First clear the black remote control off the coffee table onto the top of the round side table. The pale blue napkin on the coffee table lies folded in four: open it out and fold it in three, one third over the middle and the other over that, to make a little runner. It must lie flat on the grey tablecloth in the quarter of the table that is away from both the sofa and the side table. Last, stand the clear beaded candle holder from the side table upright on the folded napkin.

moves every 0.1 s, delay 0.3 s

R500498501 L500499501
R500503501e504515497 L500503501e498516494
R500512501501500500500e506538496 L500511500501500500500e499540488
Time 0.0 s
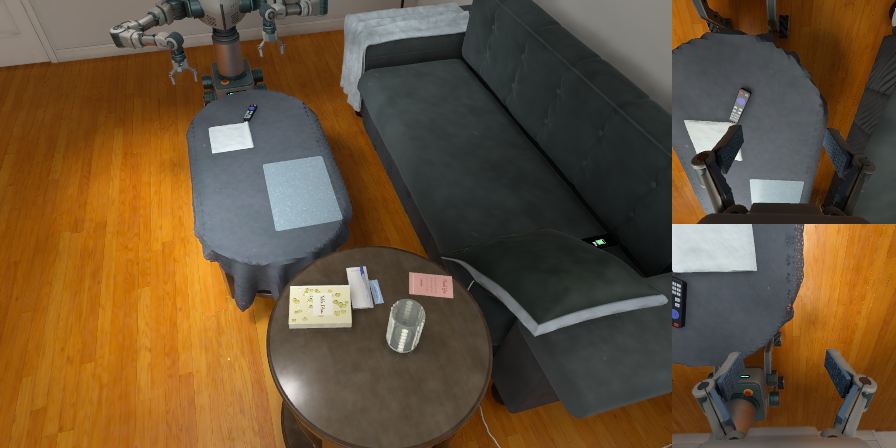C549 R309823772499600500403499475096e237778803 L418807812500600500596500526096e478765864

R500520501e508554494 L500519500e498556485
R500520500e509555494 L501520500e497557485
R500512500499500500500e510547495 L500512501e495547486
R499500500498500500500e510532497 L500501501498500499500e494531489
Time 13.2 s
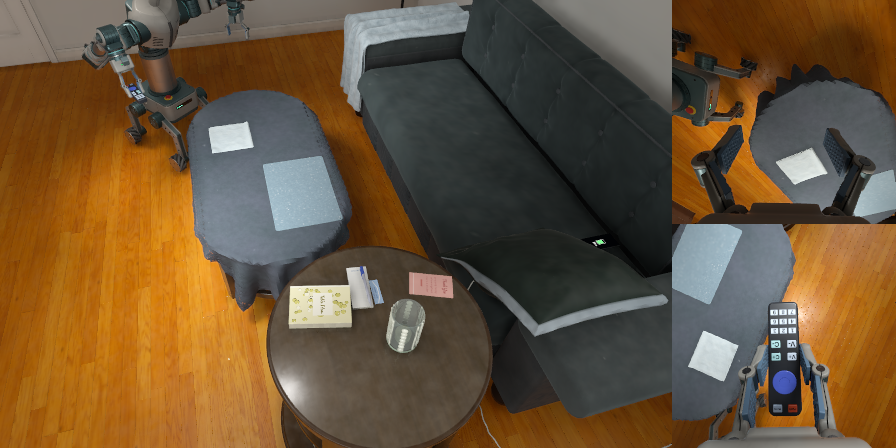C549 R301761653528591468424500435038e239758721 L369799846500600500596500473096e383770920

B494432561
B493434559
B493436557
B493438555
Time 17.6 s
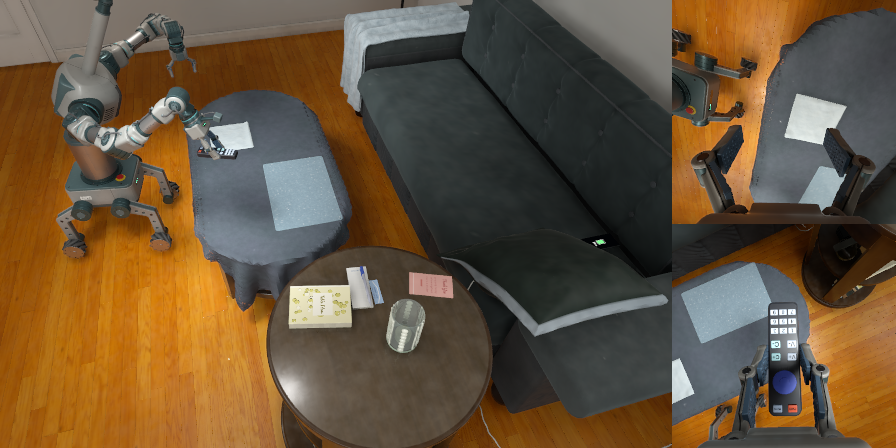C549 R397762561542591494487500401038e307758571 L319799750500600500590500544096e276770816

B507428511
B507428510
B507427510
B507426511
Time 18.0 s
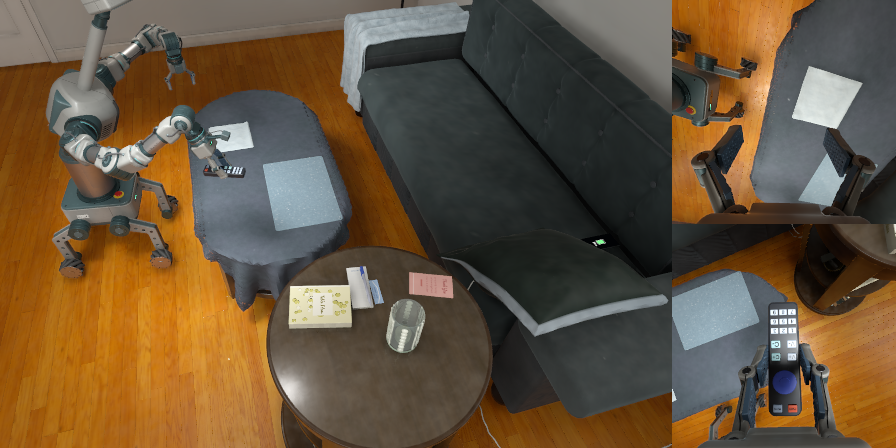C549 R407761537542590496490500401038e317758544 L323799723500600500588500547096e278770788

B507426512
B507426511
B507425511
B507424511
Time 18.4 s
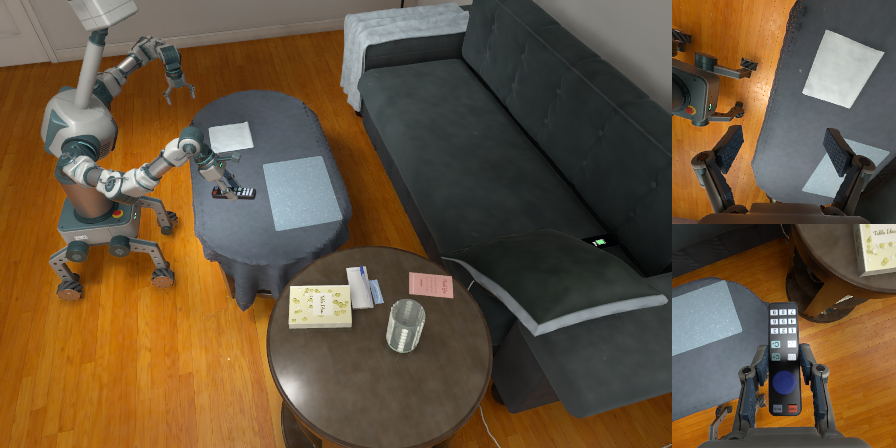C549 R417762514542591497493500400038e328758516 L328799698500600500587500550096e281770758

B507425511
B507425511
B507426511
B507427511
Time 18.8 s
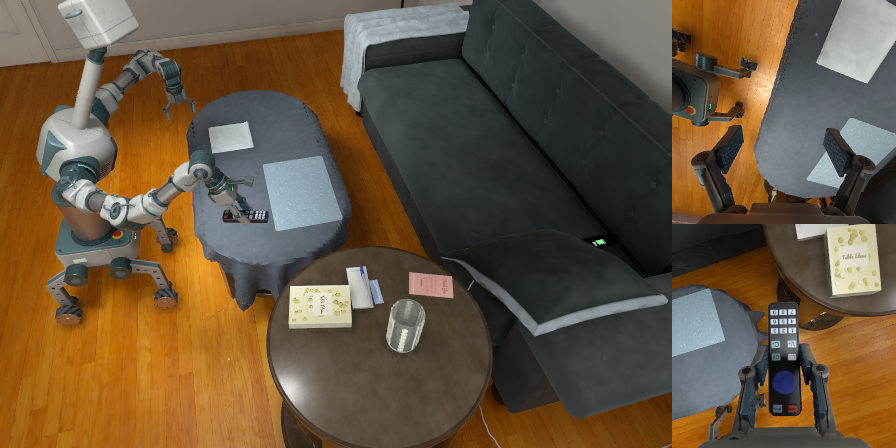C549 R431762486542591499497500400038e340758487 L335799666500600500585500553096e285770728

B507428511
B506428511
B506429510
B507431510
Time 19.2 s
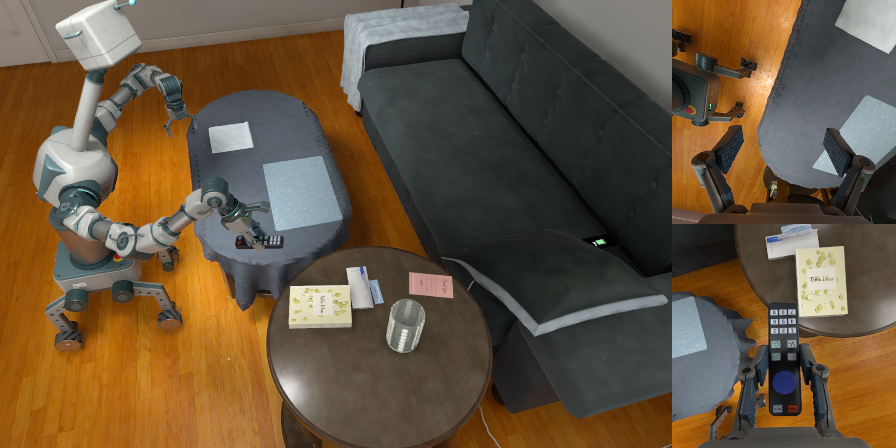C549 R445762461542591500500500400038e354758460 L342799638499600500583500556096e291770698

B507432510
B506434510
B506435510
B506437509
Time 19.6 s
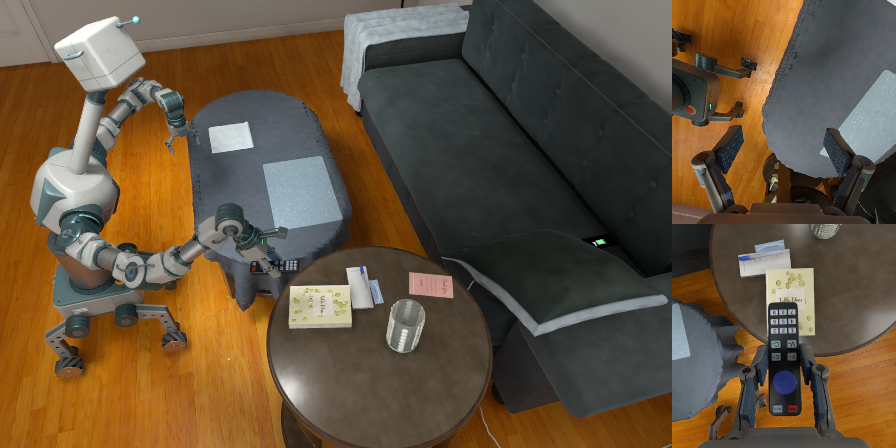C549 R458762438543590502503500400038e368758434 L350799611500600500581500558096e297770670

B505439509
B505441509
B505444508
B505446508
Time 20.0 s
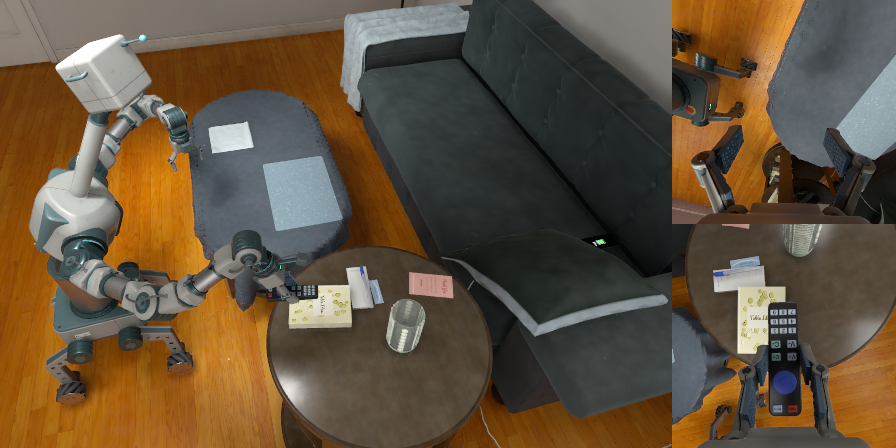C549 R471762418542591503506500400038e381758410 L358799588499600500579500561096e303770644

B505448508
B505450507
B504454507
B504456507
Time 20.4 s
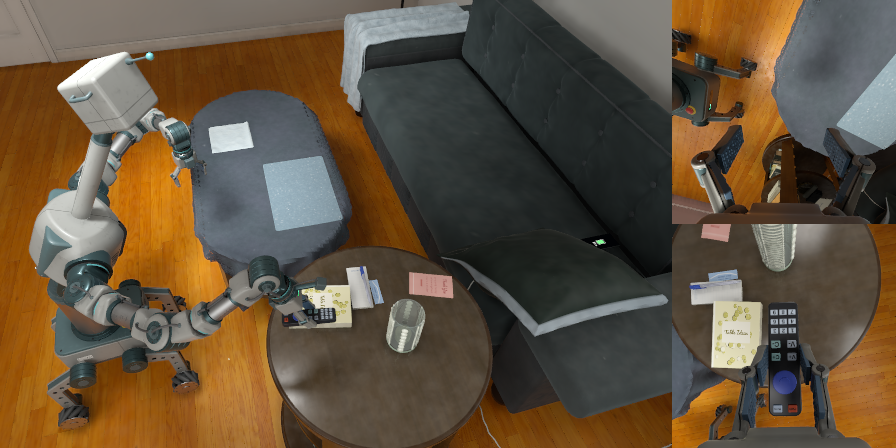C549 R483762400542591504509500400038e393758390 L365799567499600500578500563096e309770622

B504459506
B503462505
B503465505
B503468505
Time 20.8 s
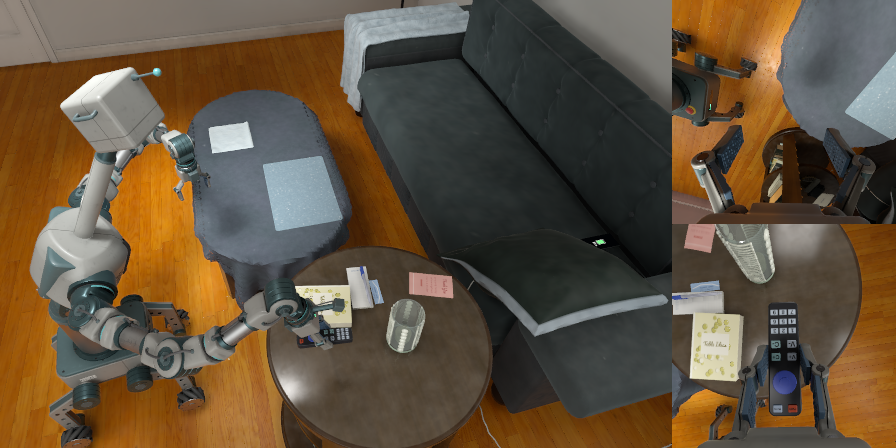C549 R493762386542591505511500401038e404758374 L372799550499600500576500565096e314770604

B503471504
B502475504
B502478504
B501481503
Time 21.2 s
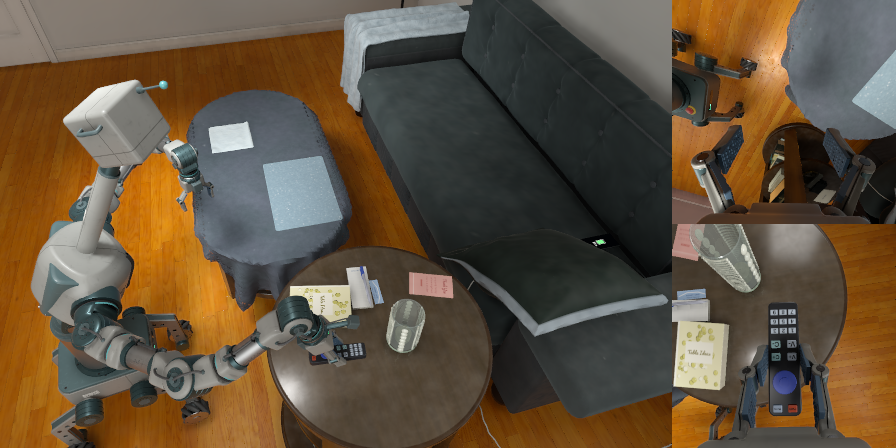C549 R500762376542591506513500401038e412758361 L377799538499600500575500566096e319770590

B501484502
B501488501
B501491501
B501494501
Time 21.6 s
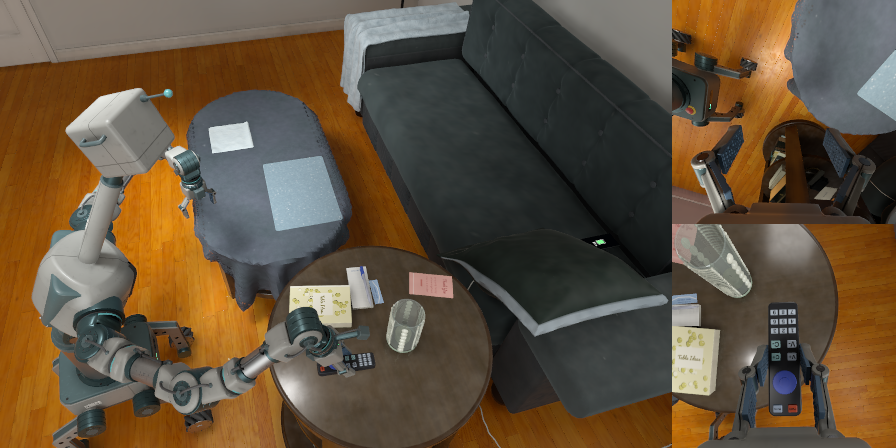C549 R505762370542591506514500401038e417758354 L380799531499600500575500566096e321770581

hold
hold
hold
hold
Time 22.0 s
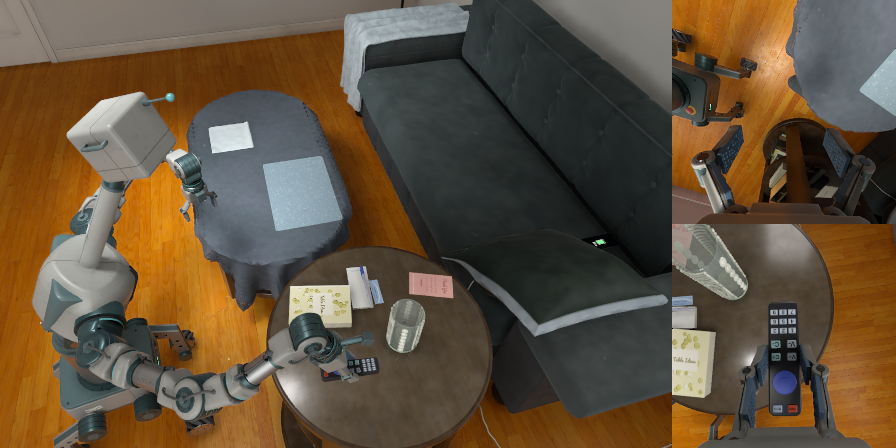C549 R507762367542591506514500401038e419758350 L381799528499600500575500567096e323770577

hold
hold
B503497500
B512489500
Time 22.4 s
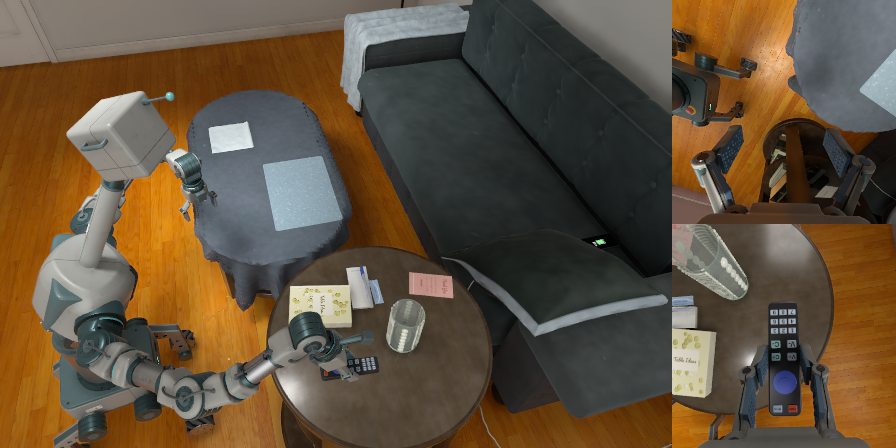C549 R507762367542591506514500401038e419758350 L381799528499600500575500567096e323770577

B521479500
B526474501
B522478501
B512489500
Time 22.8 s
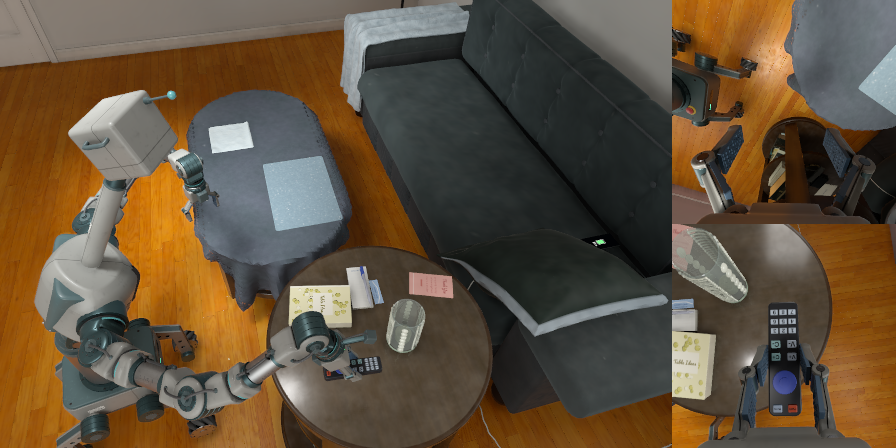C549 R510760367543590506514500401038e422758349 L385799527500600500575500567096e326770576

hold
hold
hold
hold
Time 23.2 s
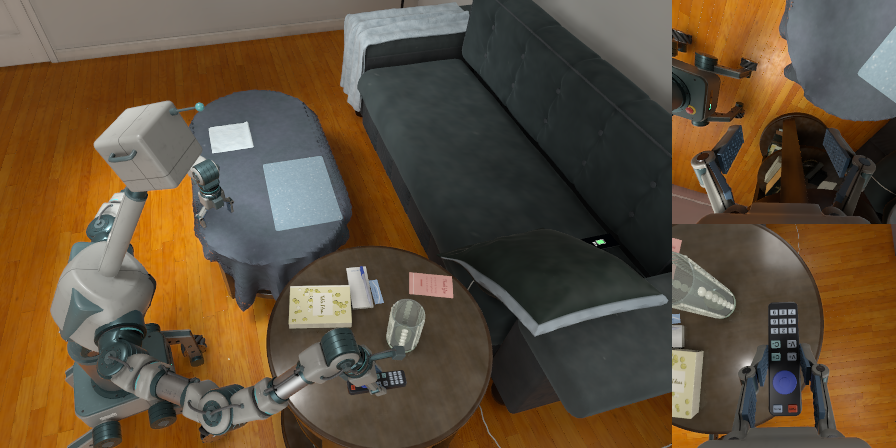C549 R523764360541591507514501401038e434758344 L397799521499600501575501567096e338770571

R500501498
hold
hold
hold
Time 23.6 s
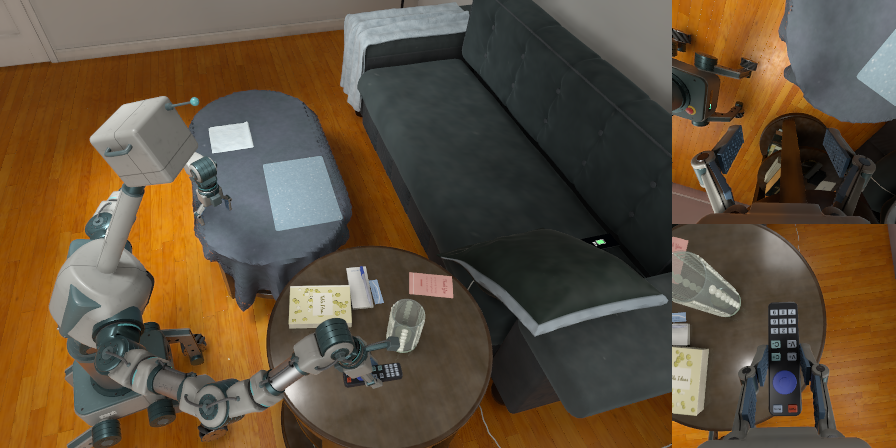C549 R520761363542591506514500401038e433758345 L395800524500600500574501567096e336770572

hold
R500502503
R503508506500499500500
R508518509500498500500
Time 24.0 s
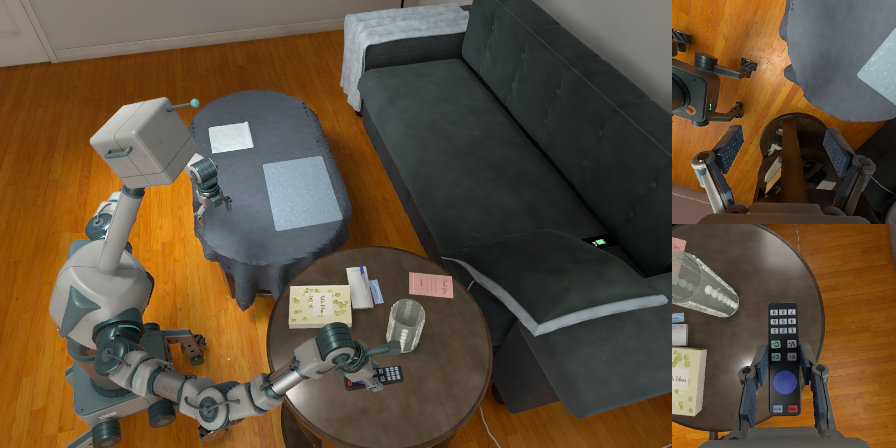C549 R521762362542591506514500401038e433758345 L395799522499600500575500567096e337770572

R512526512500498500500
R514531515500498500500
R515533516500497499500
R515533516500497499500
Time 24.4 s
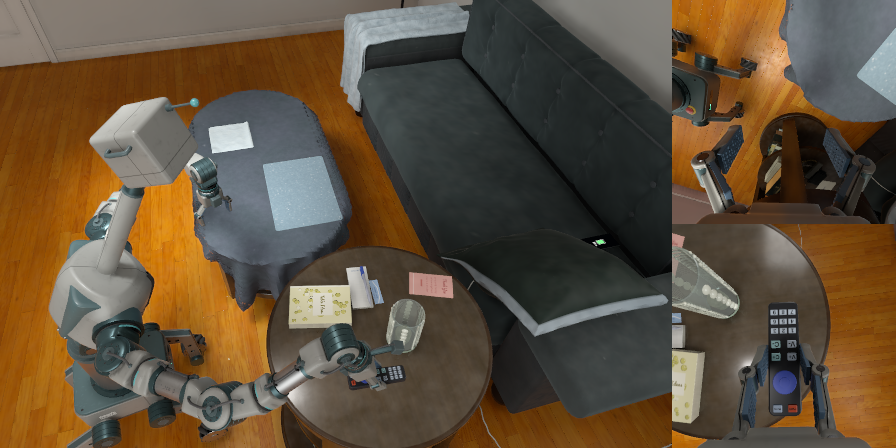C549 R524768364542591507516500401038e434760345 L395799522499600500574500567096e337770572

R515533515500498500500
R515532515500498500500
R514533515500497499500
R511533512
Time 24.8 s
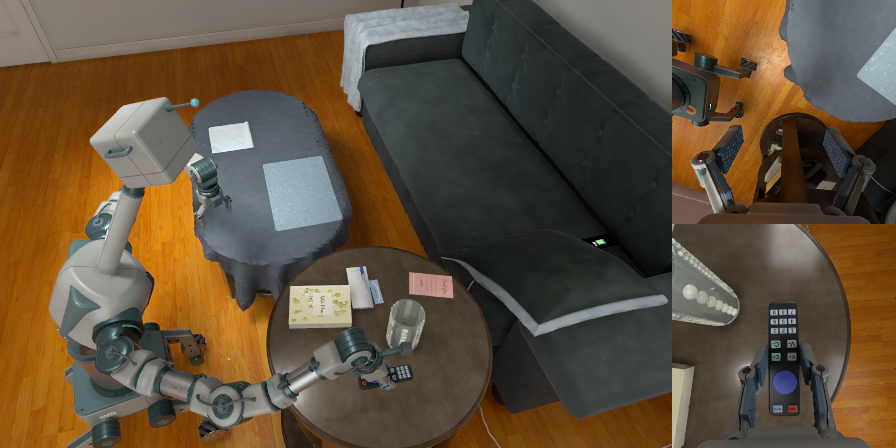C549 R531784371541591508520500402038e437767349 L395799522499600500574500567096e337770572

R506532507500499499500e505513507
R502526504
R499518501
R498513500
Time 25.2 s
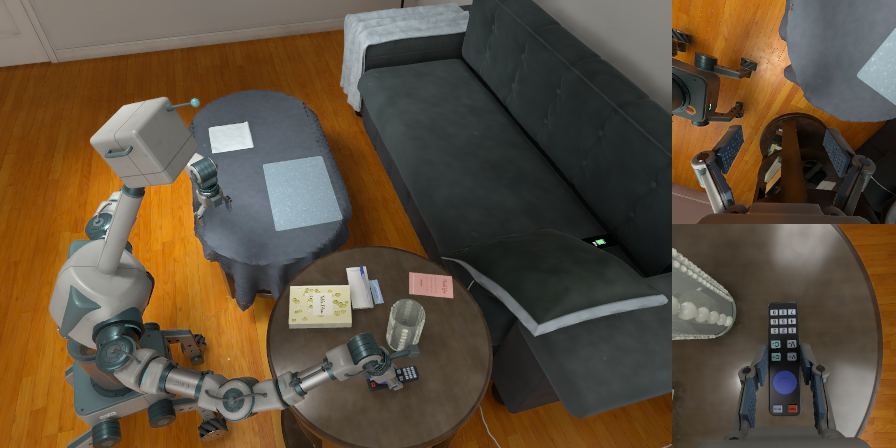C549 R537798376541591509522500403038e440774354 L395799523499600500574500567096e337770572

R498509500
hold
R497500500
hold
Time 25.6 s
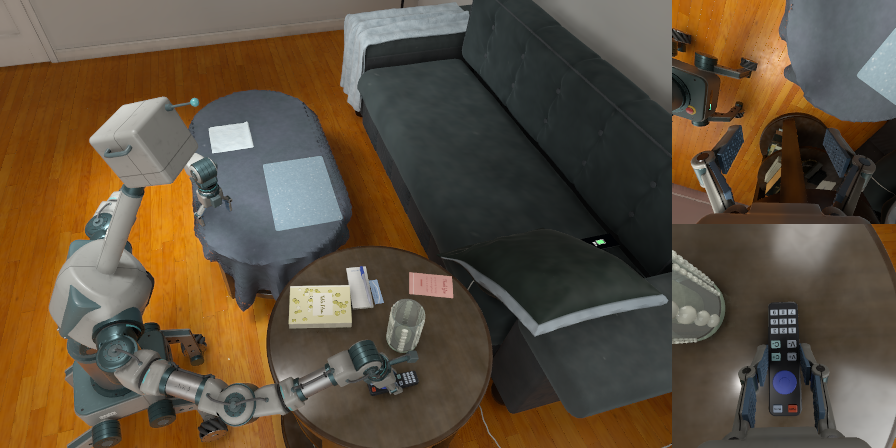C549 R539809377542590510523500403039e440778352 L395799522499600500575500567096e337770572

hold
R498500500500500501510
R498500500500500501509
hold
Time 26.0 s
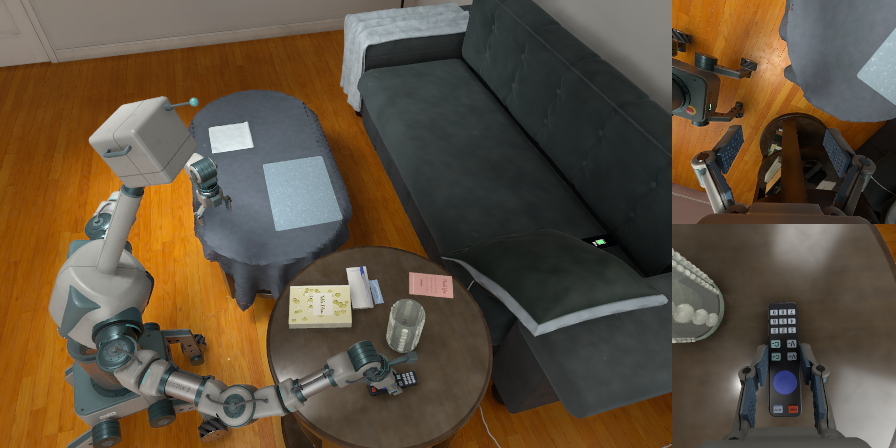C549 R538809377542590510523500403038e440779352 L395799523499600500574500567096e337770572

R499499500
R499498500500500500515
hold
hold
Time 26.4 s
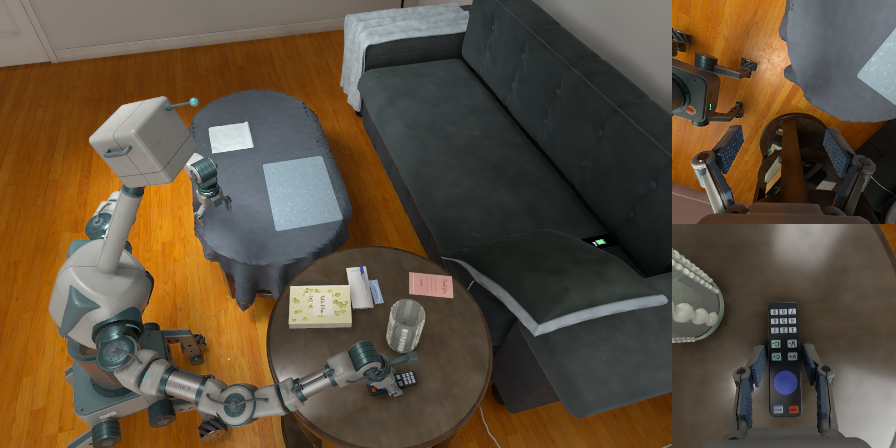C549 R538809377541591510523500403047e440779352 L395799523499600500574500567096e337770572

hold
R497496500
R493491499
R488485497
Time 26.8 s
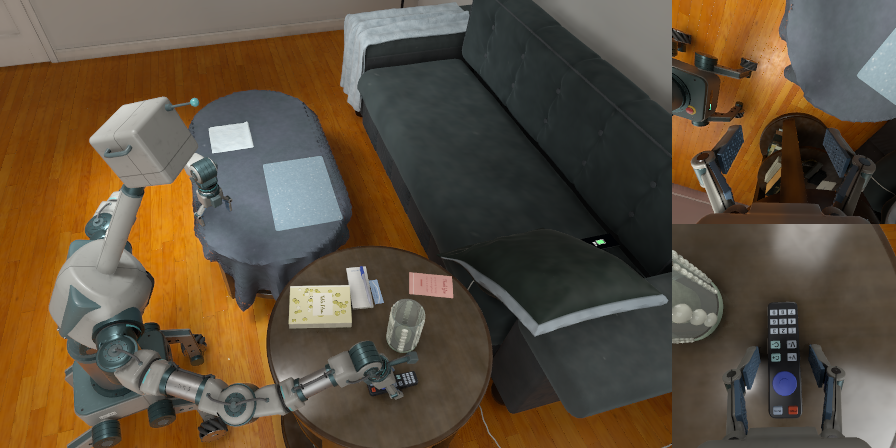C549 R538809377541591510523500403063e440779353 L395799523499600500574500567096e337770572

R480475496
R472468497499498500497 L499499500500501500495e502498499
R466471506497490499500 L500499502501504499500e500498500
R462480517494480498496 L502498504501508497488
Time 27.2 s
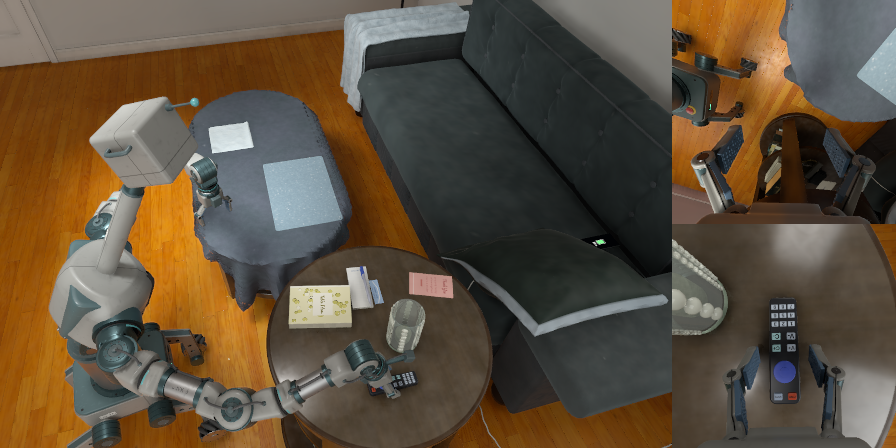C549 R535805376541591510523500403063e439778350 L395799522499600500575500567096e337770572

R461490527492473498500e493499486 L503499504501511497500
R460495535490468498496 L504499505502513497492
R460497537490466497500 L504499506502514496500
R459498538490466497497 L504499506502514496492
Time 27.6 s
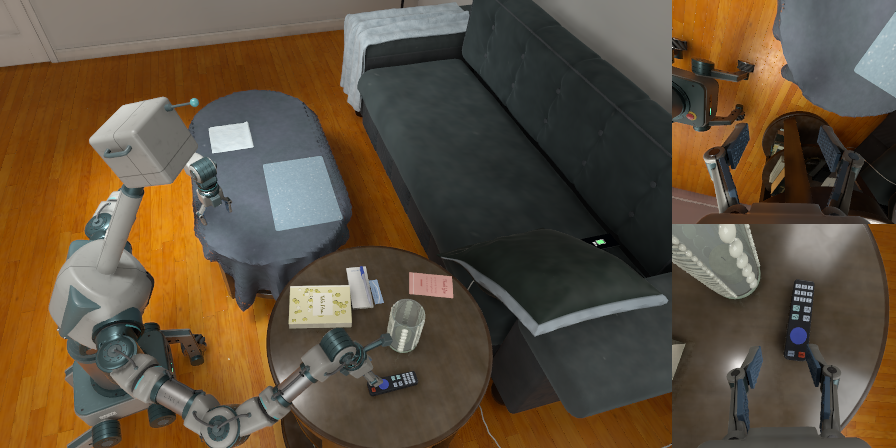C549 R523795379542590512537495407057e434777339 L396799523501600501579498562085e336769572

R458498538489466498500 L504499506502514496500
R459498538489465498497 L504498506502513496492
R459498539490465498500 L504498506502513496500
R459498538490466497496e507497512 L503499505502514496492
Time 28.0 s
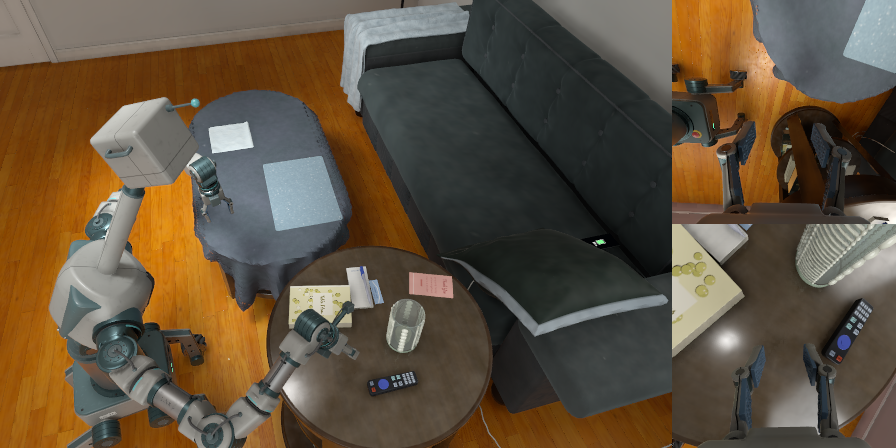C549 R504794397539591518579478442050e431778335 L398799526507600503591492542070e335771572

R459498537490466497500e508495515 L504499505502514496500
R459498538489465497497e510496519 L504498505502514496492
R460498537490466497500 L504498505502513497500
R460499537490466498497 L504499505502513497493
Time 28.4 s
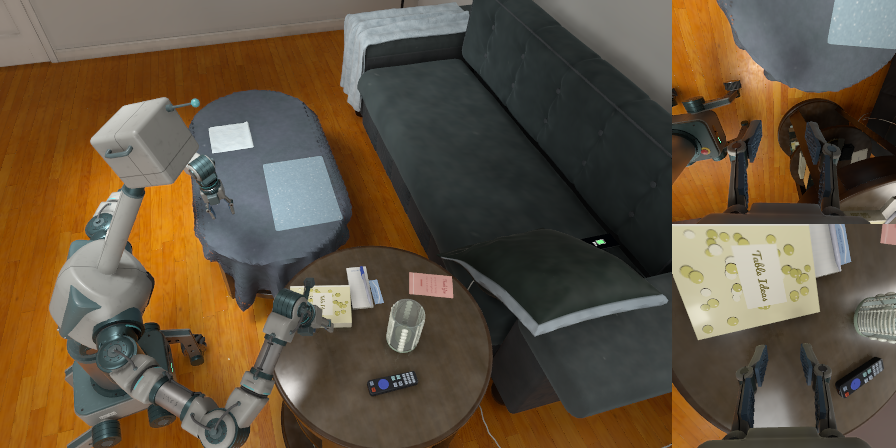C549 R486794413533592521595468493042e433777337 L400799528514599504597486521055e333772573

R460498537490466498500 L504499505501514496500
R459497537490467497497 L504498505501514496493
R461497535490468497500e511492534 L503498505502513496500e495501501
R465498531491470498500 L503499504502512496497e494500501
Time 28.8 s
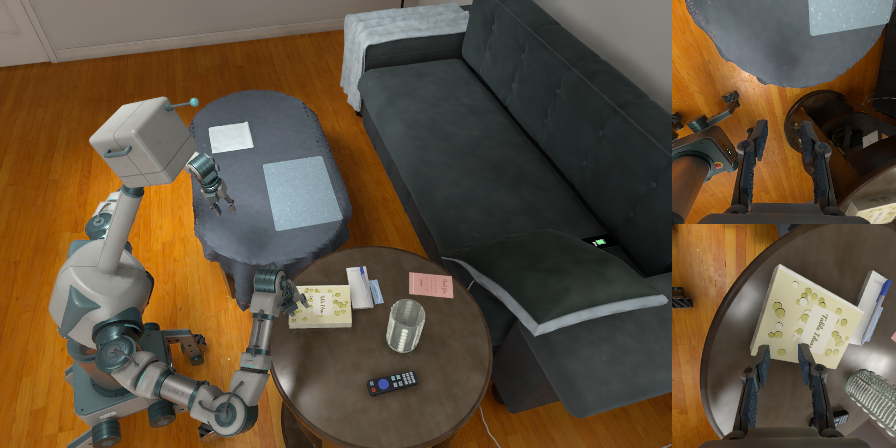C549 R471794428526594522586467539036e437775346 L402799530518598504598482503042e331773573

R474498523494478498500 L502498503501509497500
R483499514496487499500 L501498501501505499500
R492499506498494500500
R498498501500498500500
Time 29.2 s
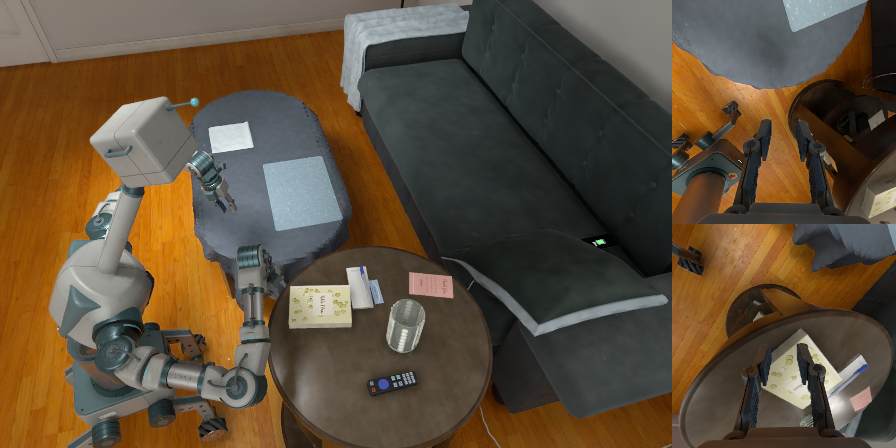C549 R455793443520596518555473579033e442772360 L404799533525597501596476483032e328773574

R499498499 L500498499500500499500
hold
hold
hold
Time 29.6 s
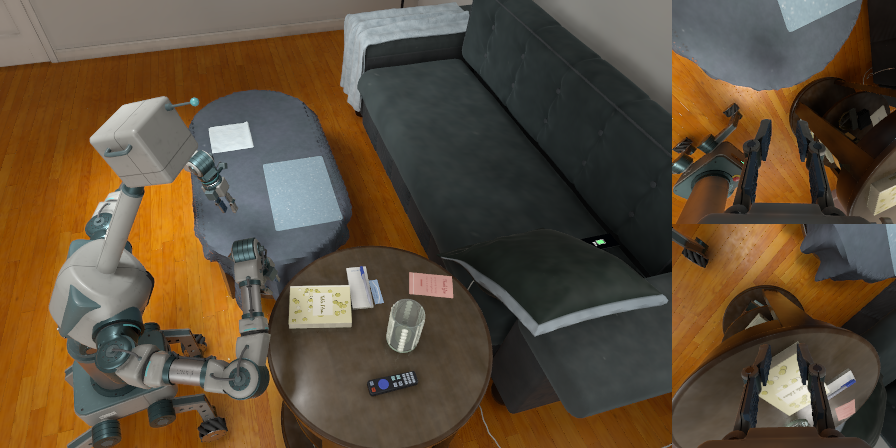C549 R451793447519597517544476587033e443771364 L405799533525597501594475478032e328773574

hold
R500499498
R501499496 L500498497
hold
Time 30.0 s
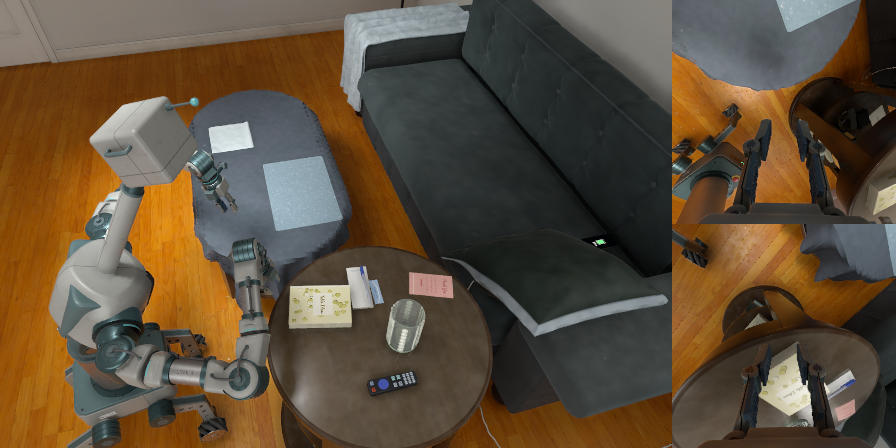C549 R451793447519597517544476586033e443771364 L405799533526597501594475478032e327774574

hold
R499499499
hold
L500498499
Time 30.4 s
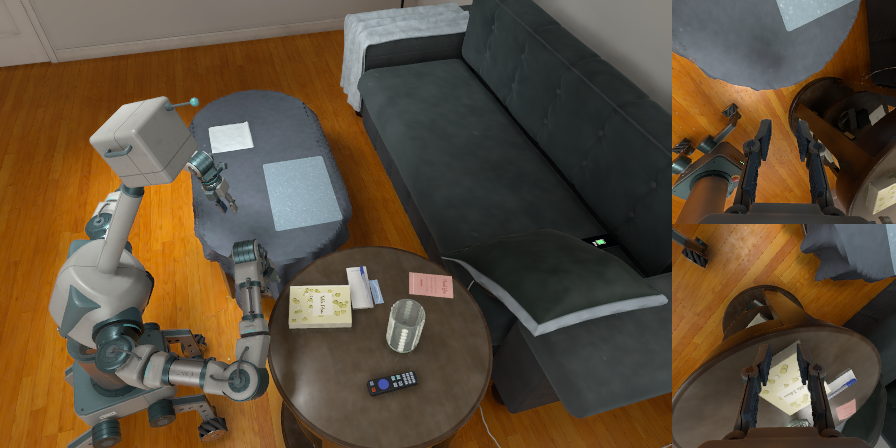C549 R451794447519597517544476586033e443771364 L405799533526597501594475478032e328774574

B500501500
B500505500
B500510499
B501514499
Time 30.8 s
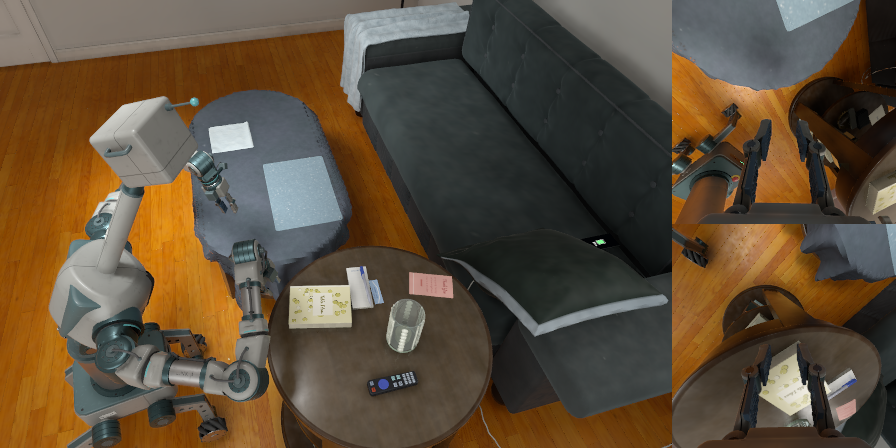C549 R451794447519597517544476586033e443771364 L405799533526597501594475478032e328774574

B501518499
B501523498
B501527498
B501530498
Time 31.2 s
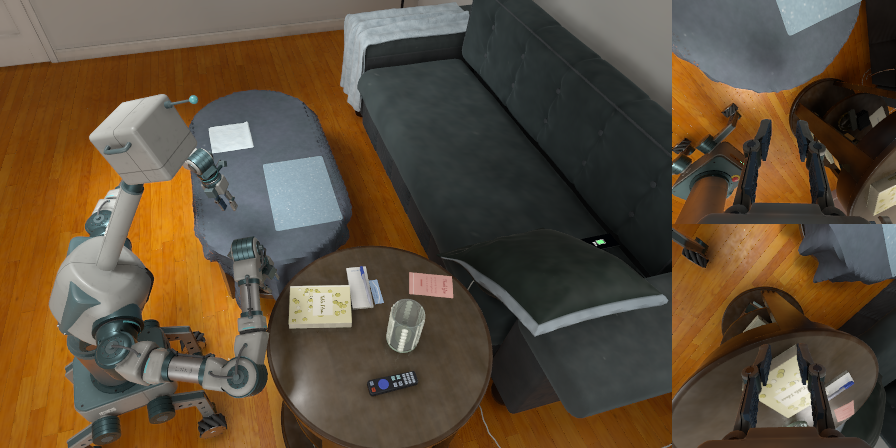C549 R450794450519597517544476586033e441771367 L404799536526597501594475478032e327773577

B501534498
B501538497
B501542497
B501545497
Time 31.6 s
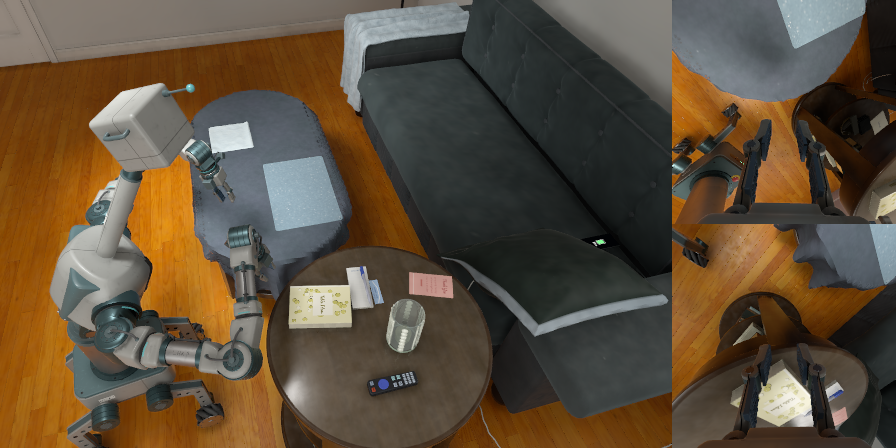C549 R445794461519597517545476586033e437771377 L400799548526597501594475477032e324774588

B502549497
B502552497
B502555496
B502557496
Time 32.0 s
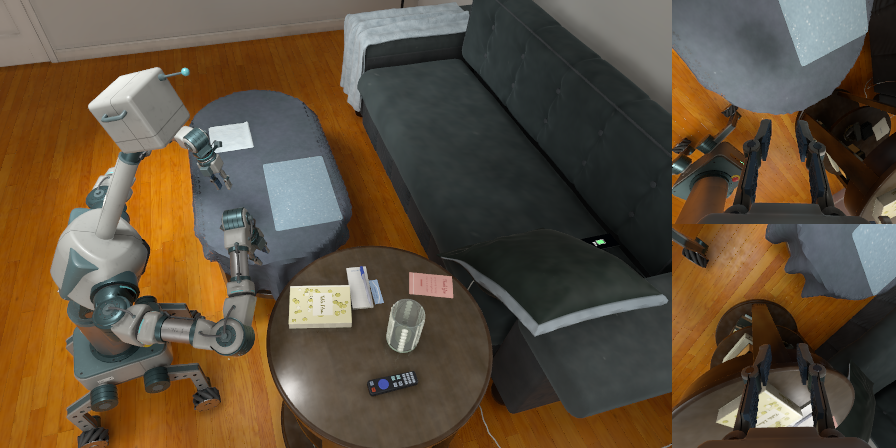C549 R439794478519597517546476586033e430771393 L395799564526597501594475476032e319774605

B502560496
B502563496
B502565496
B502567496
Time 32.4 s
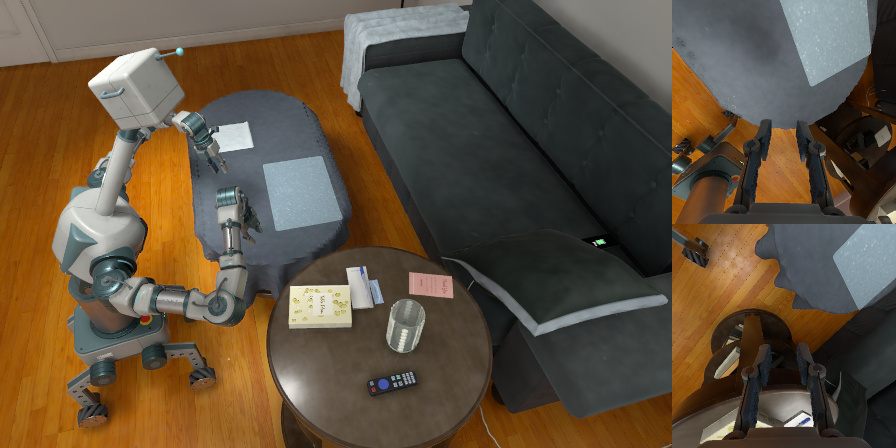C549 R431794500520597517547476585033e422771414 L388799587526597500594475475032e313774628

B503569495
B503571495
B502571495
B502572495
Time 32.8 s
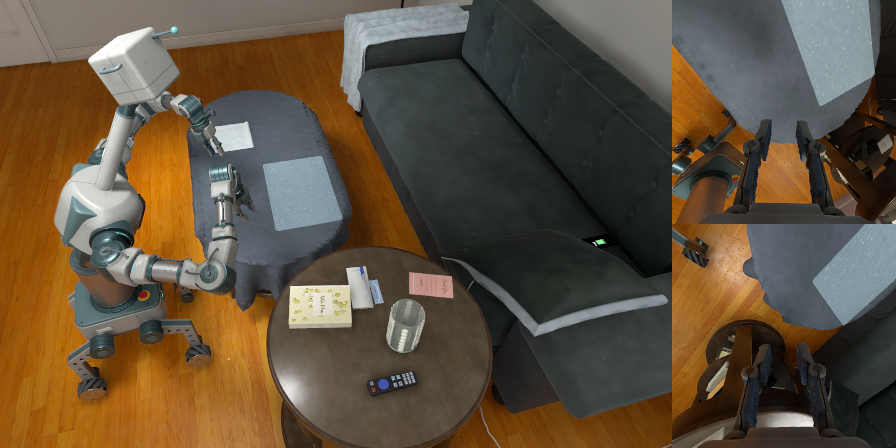C549 R422794525520597516548476585033e412771440 L380799613526597500593475474032e305774654

B503573496
B503574496
B503575495
B503575495
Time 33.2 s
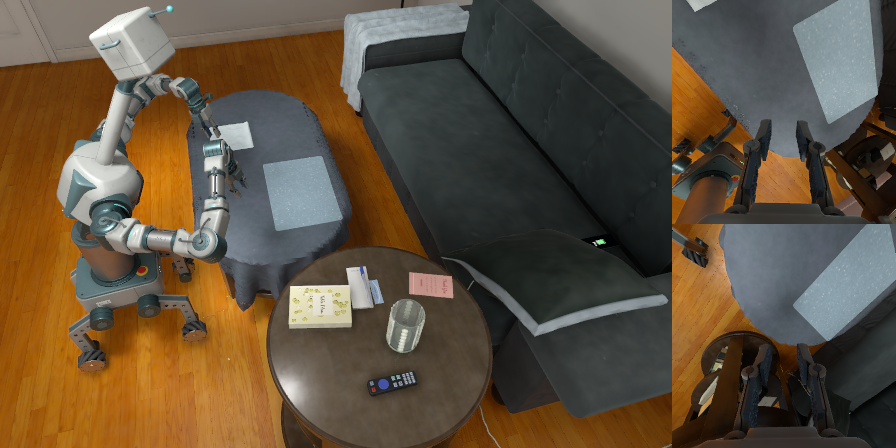C549 R413794553520597516549476584033e401771468 L372799642526597500593475473032e298774684

B502574495
B502573495
B503573495
B503572495
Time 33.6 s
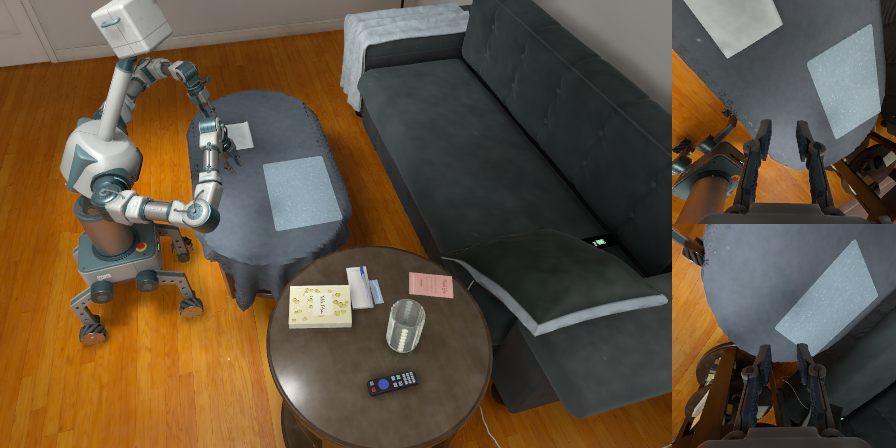C549 R404794583520597516550476583033e391771497 L364799672526597499592475471032e291773715

B502571495
B502570496
B503569496
B503566495
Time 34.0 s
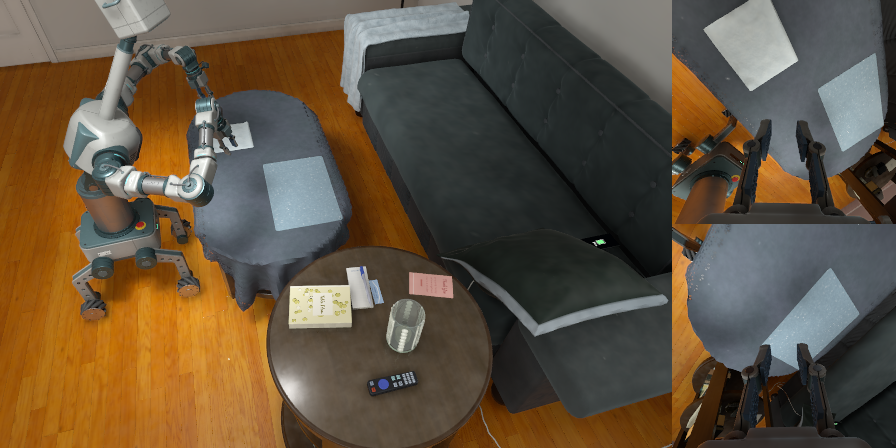C549 R395794612521597515552476582033e381771526 L357799702526597499592475470032e284773746

B502563496
B502561496
B502559496
B502556496
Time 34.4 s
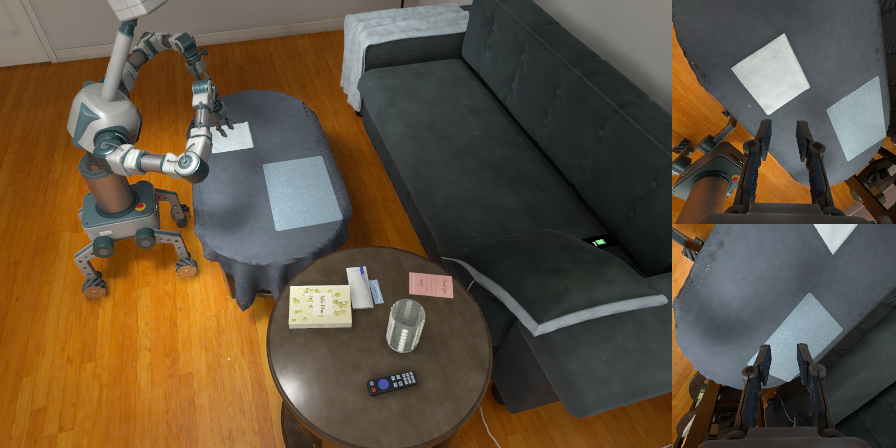C549 R388794639521597515553476582033e372771554 L351799730526597498592475469032e279774775

B502554497
B502551497
B501547497
B501543497
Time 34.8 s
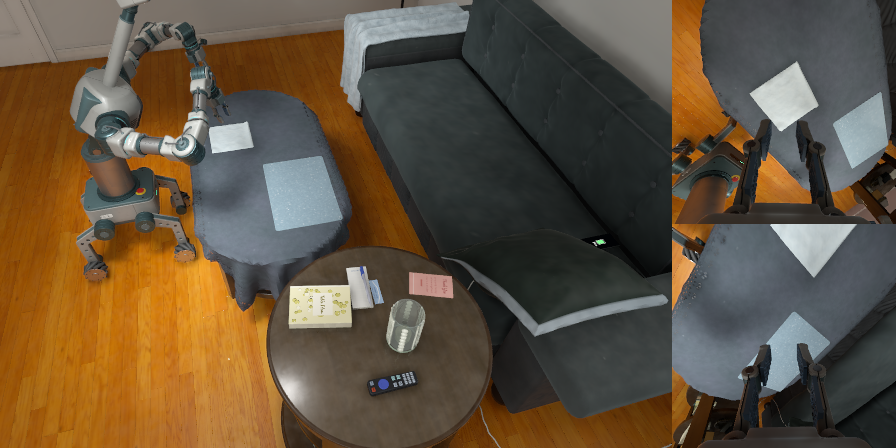C549 R381794662521597515554476581033e364771578 L346799753526597498591475468032e274773800

B501539497
B501536498
B501533498
B501529498
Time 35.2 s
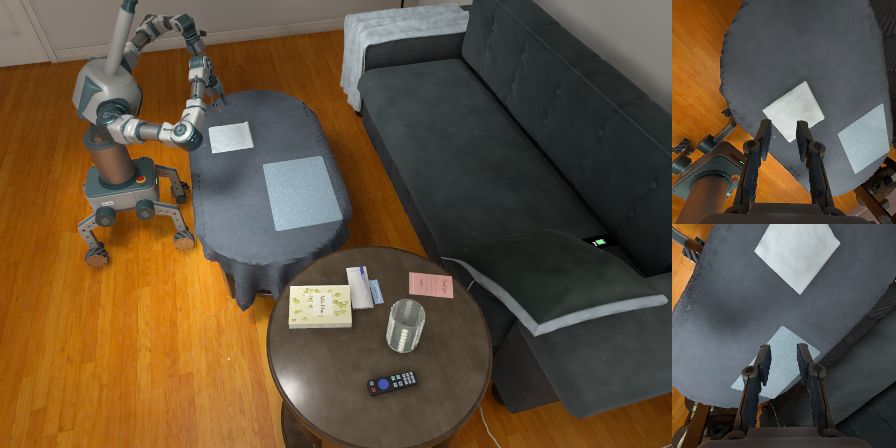C549 R377794679521597514554476581033e359771597 L342799770526597498591475467032e270773820

B501524498
B501520499
B501516499
B500512499
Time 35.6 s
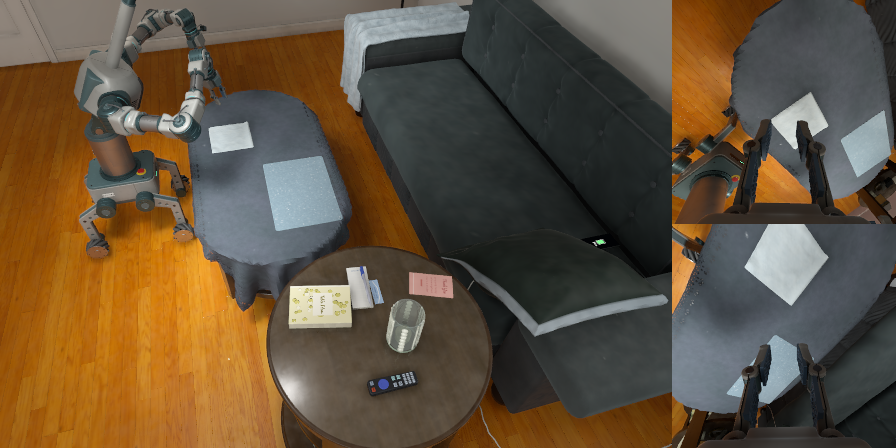C549 R373794694521597514555476580033e355771611 L339799785526597497591475466032e268773834

B500508499
hold
hold
hold
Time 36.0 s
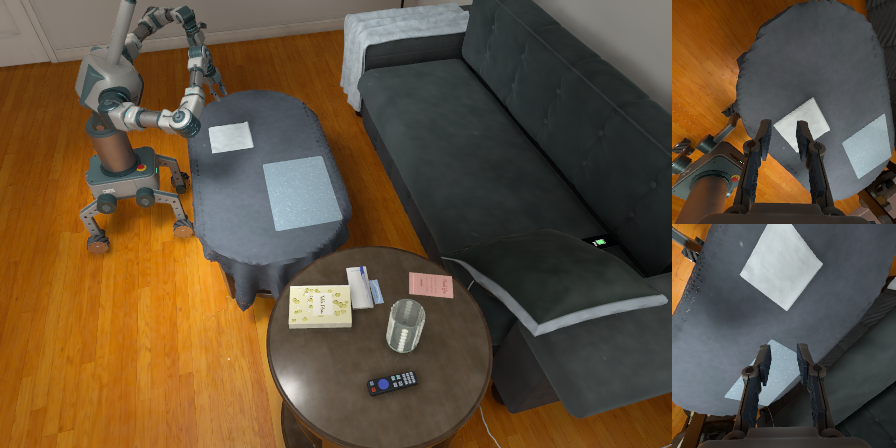C549 R372794700521597514555476580033e353771617 L338799791526597497591475466032e267773841

hold
hold
hold
R497504503499497500500 L498503500
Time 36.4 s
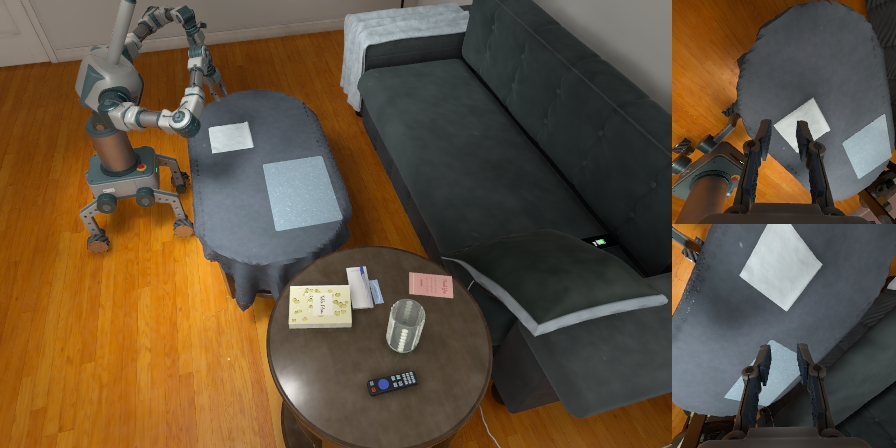C549 R372794699521597514555476580033e353771618 L338799791526597498590475466032e267773842

R494511507499492500500 L497508499500501501500
R490521513498486500500 L496516499501502502500
R487530518497480500500 L495524498501502503500
R485536522496476501500 L493529498500502504500
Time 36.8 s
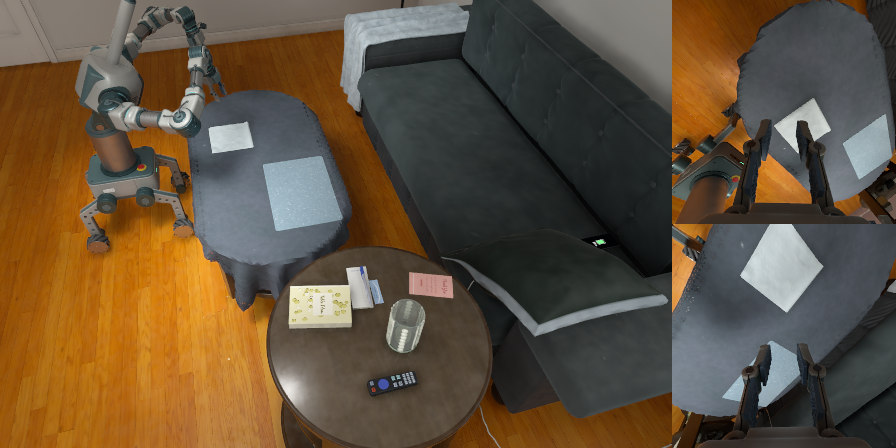C549 R372794700521597514554476581033e353771619 L338800791526597497590475466032e266774842

R484538524496475501500 L493531499500503504500
R483538524496475500500 L493530499501503504500
R483538524496475500500e504517522 L493530498501502504500
R483538524496475501500 L493530498501502504500
